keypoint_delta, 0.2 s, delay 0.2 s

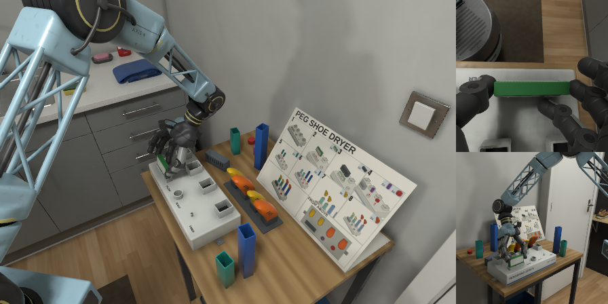R -236 635 719, -59 78 -20, -45 -11 89, 85, tips 0 -55 175, 30 61 178, 0 54 179, -30 19 178. Base. Camera 753, -2 64 77, 100 3 0

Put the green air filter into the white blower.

R493498495505511523517510496t500511499i500500500m500486499r500500500
